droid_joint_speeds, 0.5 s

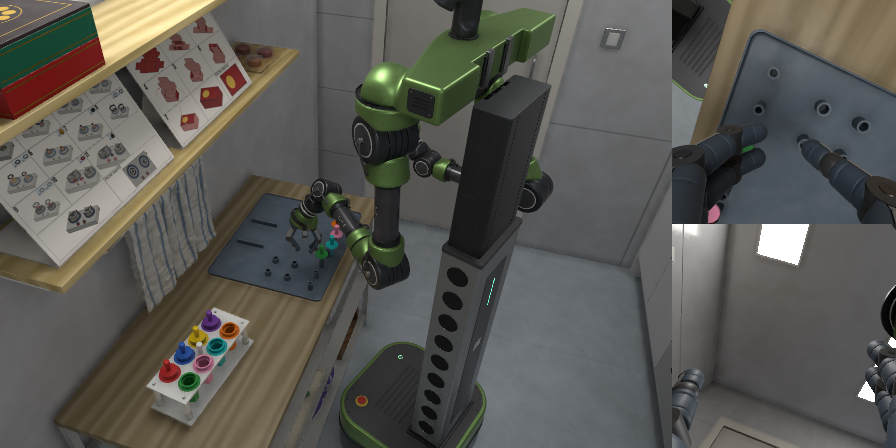R joints -1 -44 132 2 40 -2, 303 -222 1352, 19 -1 98, -98 1 19, 126, tips 0 -75 146, 12 74 147, -12 74 147. L joints -23 -13 114 -36 -81 -119, 405 151 917, 0 1 -100, 78 63 1, 28, tips 0 23 146, 12 -22 147, -12 -22 146. Torso joints 747. Base. Camera -518 1155 2122, 48 -61 -63, -78 -63 1

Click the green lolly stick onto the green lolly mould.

[0.00, 0.00, 0.00, 0.00, 0.00, 0.00, 0.00, 0.000, 0.000, 0.000, 0.000, 0.000, 0.000, 0.000, 0.000, 0.000, -0.30, 0.09, -0.13, -0.01, 0.02, 0.05, 0.78, 0.000, 0.000, 0.000, 0.000, 0.000, 0.000, 0.000, 0.000, 0.000, 0.000, 0.000, 0.000, 0.000]
